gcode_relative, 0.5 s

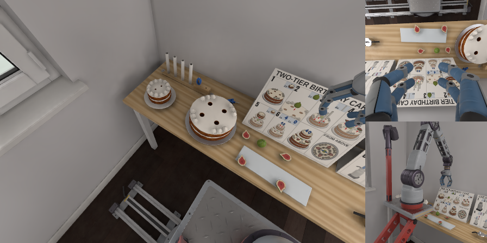R 636 5 353, 0 0 -100, 0 100 0, 50, tips 18 -33 147, 18 33 146, -18 33 146, -18 -33 146. Base. Head 35 60. Camera 172 228 732, 41 29 -86, 57 -82 0

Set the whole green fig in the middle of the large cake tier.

G91 G1 X0.0 Y0.0 Z0.0 A0.0 B0.0 C0.0 S50.4
M100 (base) -0.7 75.1 0.0
